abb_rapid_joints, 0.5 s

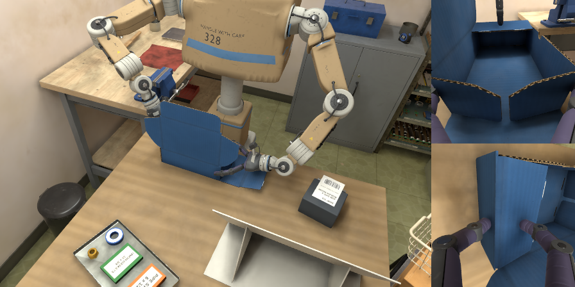R joints 74 37 -95 102 -52 -2 60, 359 -121 76, 0 48 -88, 0 88 48, 39, tips 0 -25 146, 0 30 147. L joints 47 37 -92 67 -14 50 123, 359 97 45, -2 -97 -24, -100 2 0, 126, tips 0 88 136, 0 -86 138. Torso joints 652. Base. Camera 1158 334 887, -69 -24 -68, -36 93 4
T_ROB_R: MoveAbsJ [73.7,37.5,-95.0,102.5,-52.4,-2.5,59.7], vmax, fine, tool0;
T_ROB_R: g_MoveTo 38.6;
T_ROB_R: Set_thumb [0.0,-24.7,146.1];
T_ROB_R: Set_index [0.0,30.5,147.3];
T_ROB_L: MoveAbsJ [46.5,36.8,-92.4,66.6,-13.6,50.1,123.5], vmax, fine, tool0;
T_ROB_L: g_MoveTo 126.1;
T_ROB_L: Set_thumb [0.0,88.5,136.4];
T_ROB_L: Set_index [0.0,-85.5,138.2];
Set_torso [651.6];
Set_base [0.0,0.0,0.0];

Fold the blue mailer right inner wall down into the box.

T_ROB_R: MoveAbsJ [76.3,28.4,-97.5,99.5,-60.6,-7.9,67.6], vmax, fine, tool0;
T_ROB_R: g_MoveTo 17.0;
T_ROB_R: Set_thumb [0.0,-20.4,145.1];
T_ROB_R: Set_index [0.0,20.7,144.7];
T_ROB_L: MoveAbsJ [46.1,36.0,-92.6,65.2,-13.5,50.6,123.1], vmax, fine, tool0;
T_ROB_L: Set_thumb [0.0,77.5,142.1];
T_ROB_L: Set_index [0.0,-70.0,145.1];
